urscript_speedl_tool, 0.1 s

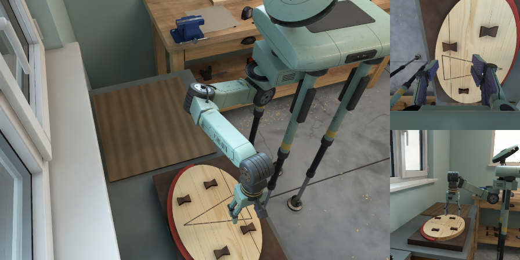R 166 932 459, 1 100 0, -94 1 -33, 72. Base. Camera 1097, 0 76 65, 100 -1 0

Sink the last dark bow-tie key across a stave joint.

speedl(in_tool([-0.069, 0.073, -0.134, 0.00, 0.00, 0.00]), a=5)
rq_move(26)
set_base([0.000, 0.000, 0.00])
